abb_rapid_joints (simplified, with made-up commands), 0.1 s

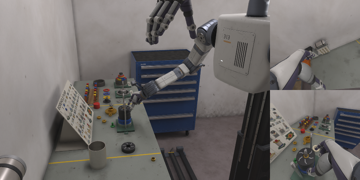R joints -25 44 -1 107 -9 -76 141, 370 -534 939, 50 -14 -85, -26 -97 0, 47, tips 15 4 125, 15 89 126, 6 44 74, -10 40 66, -22 39 60. L joints 117 45 -76 101 85 -98 55, 531 191 1496, 0 0 -100, -100 0 0, 96, tips 15 12 123, 21 -106 124, 4 -106 125, -13 -107 122, -28 -104 102. Torso joints 915. Base. Camera 823 665 1589, -35 -85 -39, -92 38 -1
T_ROB_R: MoveAbsJ [-25.4,43.6,-0.9,107.3,-9.5,-76.3,140.7], v10, fine, tool0;
T_ROB_R: g_MoveTo 47.4;
T_ROB_R: Set_thumb [15.2,4.1,124.7];
T_ROB_R: Set_index [14.9,89.3,125.8];
T_ROB_R: Set_middle [6.2,43.8,74.1];
T_ROB_R: Set_ring [-10.0,40.0,65.8];
T_ROB_R: Set_little [-21.6,39.4,59.7];
T_ROB_L: MoveAbsJ [117.2,45.2,-75.8,101.0,84.6,-98.3,54.7], v10, fine, tool0;
T_ROB_L: g_MoveTo 96.0;
T_ROB_L: Set_thumb [15.1,12.0,123.1];
T_ROB_L: Set_index [21.1,-105.6,124.2];
T_ROB_L: Set_middle [4.0,-106.2,125.3];
T_ROB_L: Set_ring [-12.5,-106.9,121.5];
T_ROB_L: Set_little [-28.1,-104.4,102.2];
Set_torso [914.8];
Set_base [0.0,0.0,0.0];

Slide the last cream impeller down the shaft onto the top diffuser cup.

T_ROB_R: MoveAbsJ [-33.6,45.7,2.6,112.6,-8.7,-75.9,142.5], v400, fine, tool0;
T_ROB_R: g_MoveTo 43.5;
T_ROB_R: Set_thumb [15.1,6.5,124.7];
T_ROB_R: Set_index [14.9,86.8,125.8];
T_ROB_R: Set_middle [6.2,43.2,73.5];
T_ROB_R: Set_ring [-10.0,40.0,65.9];
T_ROB_R: Set_little [-20.6,39.4,58.7];
T_ROB_L: MoveAbsJ [117.2,45.1,-75.8,100.9,84.6,-98.4,54.6], v10, fine, tool0;
Set_base [0.0,-0.1,0.0];
